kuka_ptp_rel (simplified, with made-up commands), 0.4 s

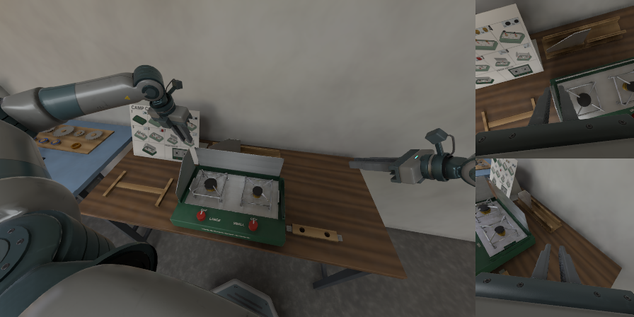R joints 59 59 -56 115 -97 53 -5, 641 -200 292, 44 63 -64, 81 -58 0, 20. L joints 90 77 -83 125 -99 85 53, 524 428 291, 30 1 -95, 9 -100 1, 20. Torso joints 783. Base. Head 23 46. Camera 128 32 710, 64 27 -72, 39 -92 0

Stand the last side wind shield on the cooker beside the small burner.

R: PTP_REL {A1 0.14, A2 0.07, A3 0.06, A4 0.16, A5 0.05, A6 0.12, A7 0.15}
L: PTP_REL {A1 1.50, A2 -5.32, A3 -0.90, A4 -8.61, A5 4.54, A6 -1.31, A7 -18.73}
L: GRIP(23.0)
SET_torso({t1 -1.4})
